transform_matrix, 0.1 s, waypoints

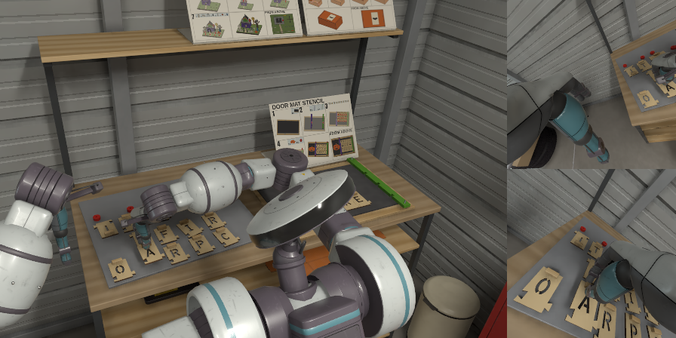R 641 232 67, 0 0 -100, 100 5 0, 6, tips 21 47 153, 29 73 154, 6 74 154. L 455 477 303, 0 1 -100, -97 -26 0, 119, tips 21 14 152, 30 -130 154, 6 -130 154. Base. Camera -449 439 1021, 75 -40 -53, -44 -90 6
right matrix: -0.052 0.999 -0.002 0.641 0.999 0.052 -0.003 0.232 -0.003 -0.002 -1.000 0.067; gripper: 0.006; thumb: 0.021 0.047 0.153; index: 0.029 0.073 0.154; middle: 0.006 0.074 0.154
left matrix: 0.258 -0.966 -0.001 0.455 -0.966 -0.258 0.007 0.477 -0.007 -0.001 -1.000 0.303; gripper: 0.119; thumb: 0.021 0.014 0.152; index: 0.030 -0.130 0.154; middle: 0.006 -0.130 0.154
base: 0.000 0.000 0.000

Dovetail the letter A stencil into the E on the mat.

right matrix: -0.051 0.999 0.003 0.642 0.999 0.051 -0.012 0.216 -0.012 0.003 -1.000 0.084; gripper: 0.000; thumb: 0.024 0.073 0.143; index: 0.029 0.057 0.148; middle: 0.007 0.065 0.150
left matrix: 0.258 -0.966 0.000 0.455 -0.966 -0.258 0.008 0.476 -0.008 -0.002 -1.000 0.303
